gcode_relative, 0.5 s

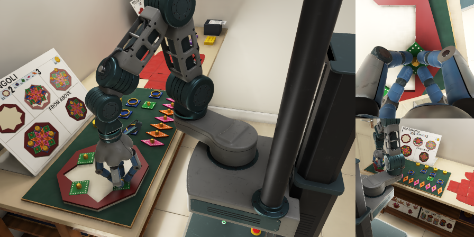R 363 168 49, 0 0 -100, -41 91 0, 19, tips 0 -18 157, 19 0 158, 0 20 157, -19 0 158. Base. Camera 7 636 665, 27 -76 -59, -95 -31 -4

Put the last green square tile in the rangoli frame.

G91 G1 X15.5 Y-72.7 Z27.1 A-0.1 B0.4 C-4.6 S21.2
M100 (thumb) 0.0 -1.7 -0.1
M100 (ring) -0.9 0.0 0.0
